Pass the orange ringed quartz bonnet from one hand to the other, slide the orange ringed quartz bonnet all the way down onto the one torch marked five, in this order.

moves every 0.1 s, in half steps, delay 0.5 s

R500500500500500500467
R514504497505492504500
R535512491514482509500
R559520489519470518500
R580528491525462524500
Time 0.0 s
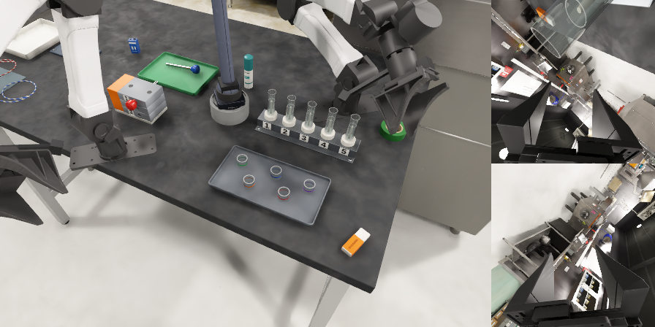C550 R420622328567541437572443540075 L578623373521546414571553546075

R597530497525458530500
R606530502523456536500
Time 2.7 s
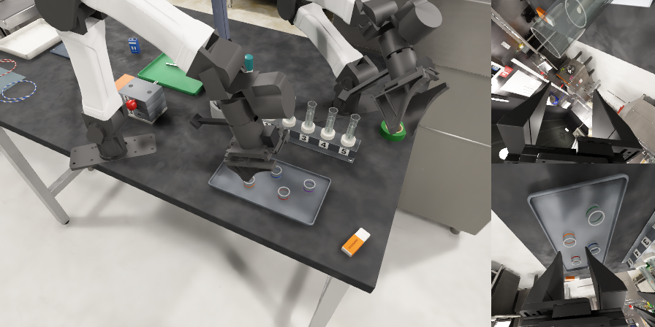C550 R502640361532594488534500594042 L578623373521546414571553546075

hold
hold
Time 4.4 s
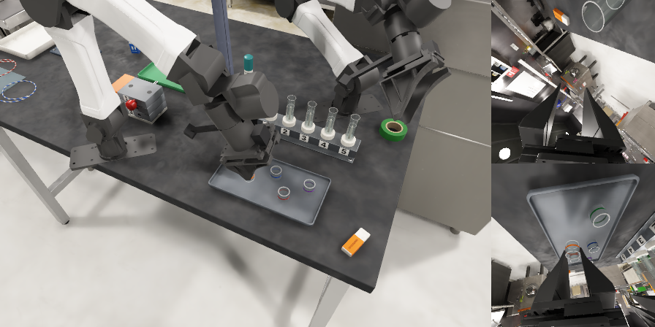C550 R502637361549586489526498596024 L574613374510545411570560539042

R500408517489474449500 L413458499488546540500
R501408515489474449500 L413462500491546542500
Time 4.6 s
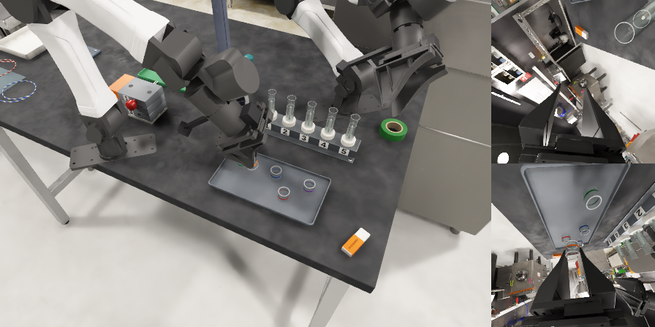C550 R504628361565576490518498598024 L566608373491542410566570526042

R501412515488476451500 L415458501491546542500
R501412520490476450500 L415454501490546541500
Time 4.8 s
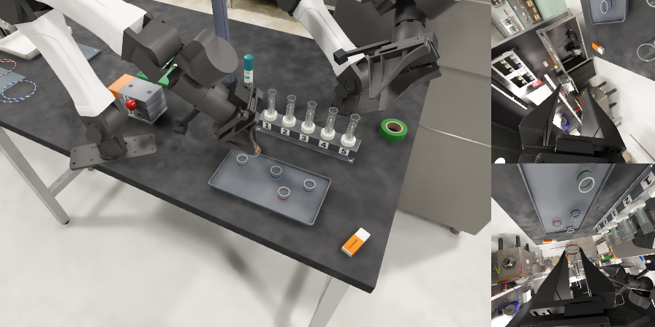C550 R504620363577564493509499600024 L558603373473536411559579514042

R501412520490476450500 L416452502488544538500
R499410521489476449500 L416452504488544538500
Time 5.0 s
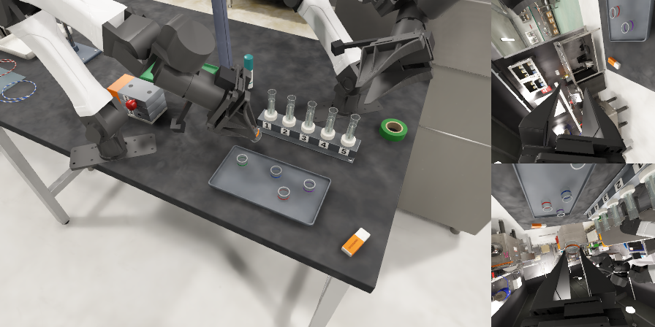C550 R505611365587550497502502600024 L550597373455526414550587501042

R499422521490478456500 L426456505490540535500
R498444516493480468500 L441466504492532529500
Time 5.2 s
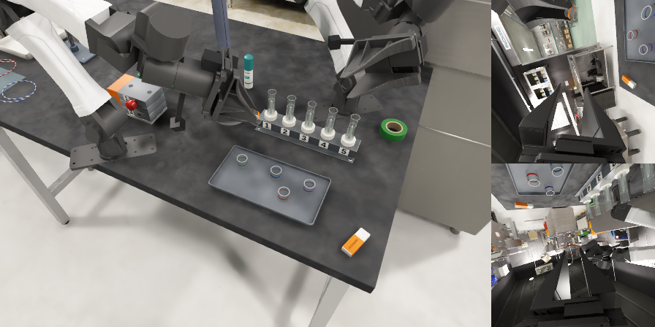C550 R505602366594534504494506600024 L541593373440516422537593491042

R498470510497486480500 L461480501495520519500
L480494501499510508500
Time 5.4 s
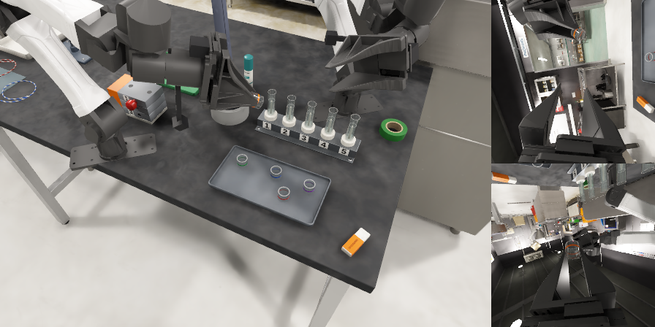C550 R506593368598518510488511599024 L533588373427504431522596483042

R500504500
hold
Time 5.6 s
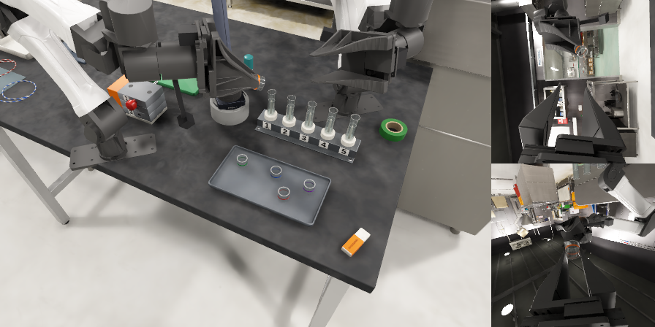C550 R506585369598502517483517597024 L525583373418491443506597476042

hold
L476506502501498503500
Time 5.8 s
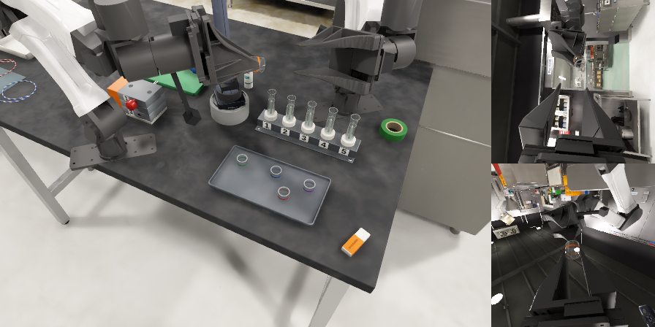C550 R506578371597490524479522595024 L519578373414480453493596472042

L456510503502494505500
L451516501504492506500
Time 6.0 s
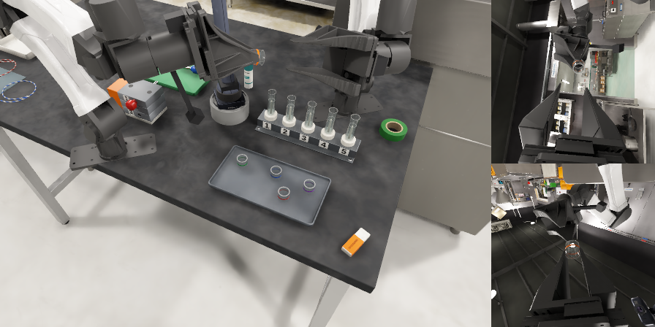C550 R506576372595486527477524594024 L517577373413477457488595472042

L459516496505492504500
L474514495
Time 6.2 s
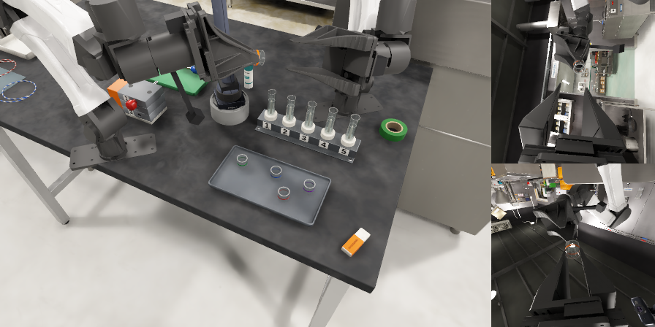C550 R506576372595486527477524594024 L517577373413477457488595472042

L489512496504498499500
L496510499
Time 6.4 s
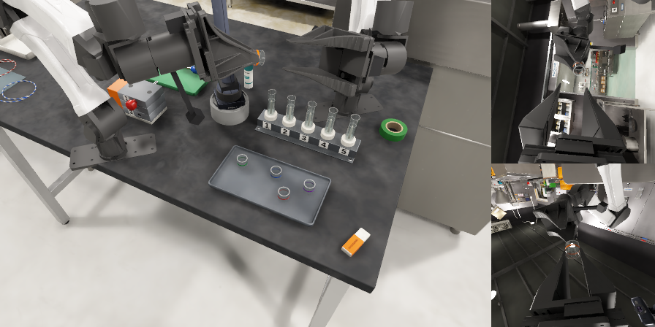C550 R506576372595486527477524594024 L514577373413476456488595472042

L498508499
hold
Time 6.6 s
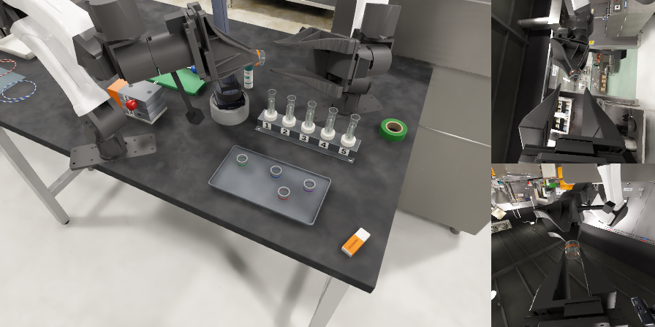C550 R506576372595486527477524594024 L510578374415474454486595472042

L495502502500498500500
L490498503499496502500
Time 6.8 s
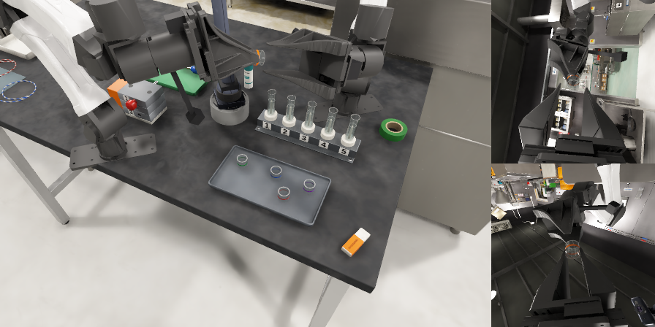C550 R506576372595486527477524594024 L508579373416474453486595473042

L485496499
L481496493
